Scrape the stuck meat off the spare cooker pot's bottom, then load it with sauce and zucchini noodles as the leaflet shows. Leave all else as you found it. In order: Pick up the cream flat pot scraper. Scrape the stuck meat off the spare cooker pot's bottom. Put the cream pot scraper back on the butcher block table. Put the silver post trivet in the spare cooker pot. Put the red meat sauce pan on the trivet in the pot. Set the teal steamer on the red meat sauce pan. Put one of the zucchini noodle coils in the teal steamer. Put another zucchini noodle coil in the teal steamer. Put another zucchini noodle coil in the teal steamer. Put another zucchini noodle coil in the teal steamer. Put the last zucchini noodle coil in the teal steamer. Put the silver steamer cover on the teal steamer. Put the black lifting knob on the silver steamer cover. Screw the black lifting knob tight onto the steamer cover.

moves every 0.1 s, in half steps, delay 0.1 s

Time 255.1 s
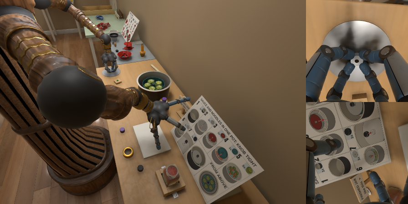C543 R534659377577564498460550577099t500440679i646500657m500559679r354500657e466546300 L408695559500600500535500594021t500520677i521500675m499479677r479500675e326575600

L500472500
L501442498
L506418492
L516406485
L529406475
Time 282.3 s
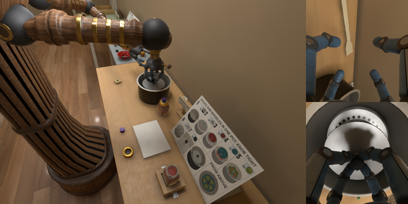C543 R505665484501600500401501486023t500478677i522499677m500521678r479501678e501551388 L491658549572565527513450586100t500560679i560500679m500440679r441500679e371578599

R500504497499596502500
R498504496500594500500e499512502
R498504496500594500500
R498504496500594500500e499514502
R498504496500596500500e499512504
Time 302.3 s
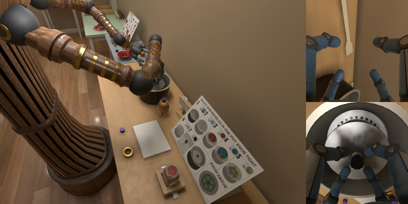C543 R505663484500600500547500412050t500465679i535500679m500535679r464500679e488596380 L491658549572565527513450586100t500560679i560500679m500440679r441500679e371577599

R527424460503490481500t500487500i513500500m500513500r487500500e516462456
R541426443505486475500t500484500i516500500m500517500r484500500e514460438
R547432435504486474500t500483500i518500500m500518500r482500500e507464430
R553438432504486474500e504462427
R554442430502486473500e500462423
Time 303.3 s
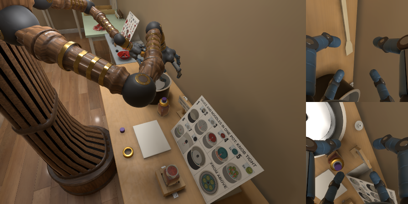C543 R532629453543590510562479424099t500440679i559500679m500559679r440500679e490577344 L491658549572565527513450586100t500560679i560500679m500440679r441500679e371577599

R555448426498488472500e474468428
R555450429498488472500e470470427
R555450429498490472500e466476429
R555448429498490472500e462480431
R555450429498490472500e461480438
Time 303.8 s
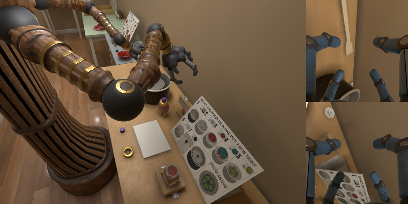C543 R549615433563576515562461432099t500440679i559500679m500559679r440500679e482568323 L491658549572565527513450586100t500560679i560500679m500440679r441500679e371577599

R546456440498492475500e466482450
R535466453498494480500
R519480474498496487500
R505492491
hold
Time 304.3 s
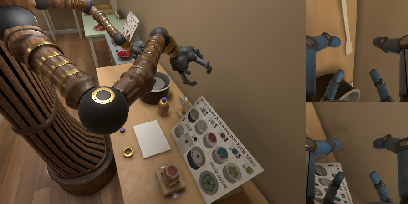C543 R559606421574564518559449437099t500440679i559500679m500559679r440500679e473564310 L491658549571565527513450586100t500560679i560500679m500440679r441500679e371577599

R497498500
hold
hold
R497498500
R496498502
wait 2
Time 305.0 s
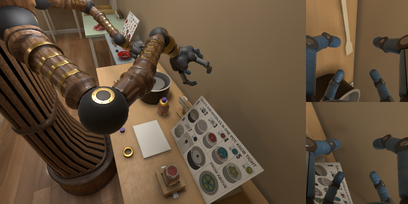C543 R559606421574564518559449437099t500440679i559500679m500559679r440500679e473564310 L492658549571565527513450586100t500560679i560500679m500440679r441500679e371577599

hold
hold
hold
hold
hold
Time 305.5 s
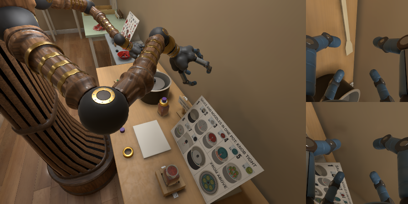C543 R559606421574564518559449437099t500440679i559500679m500559679r440500679e473564310 L492658549571565527513450586100t500560679i560500679m500440679r441500679e371577599

hold
hold
hold
hold
hold
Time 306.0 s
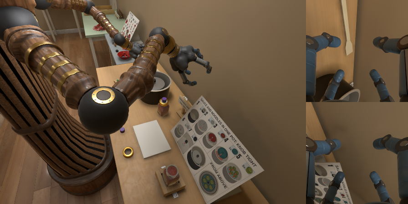C543 R559606421574564518559449437099t500440679i559500679m500559679r440500679e473564310 L492658549571565527513450586100t500560679i560500679m500440679r441500679e371577599

done
